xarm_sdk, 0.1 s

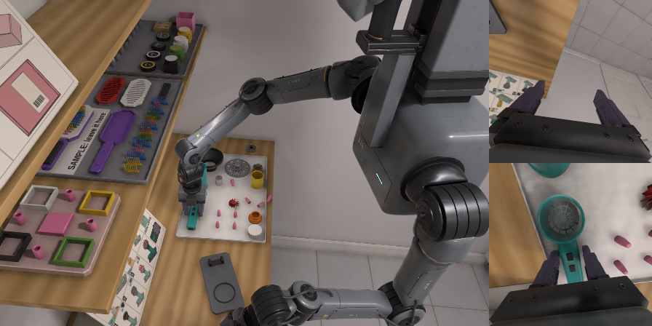R 542 -296 29, 0 0 -100, -99 17 0, 46. L 478 301 204, 47 6 -88, -2 100 6, 94. Base. Camera 515 698 1175, -11 -73 -67, -99 12 4
right.set_servo_cartesian([541.8, -296.0, 29.1, 179.9, 0.2, -99.8])
right.set_gripper_position(412)
left.set_servo_cartesian([478.4, 300.7, 203.6, 176.0, 28.3, 179.1])
left.set_gripper_position(850)
base.move(0.0, 0.0, 0.0)

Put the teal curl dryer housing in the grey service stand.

right.set_servo_cartesian([541.8, -296.0, 23.1, 180.0, 0.1, -99.8])
base.move(0.0, 0.2, 0.0)
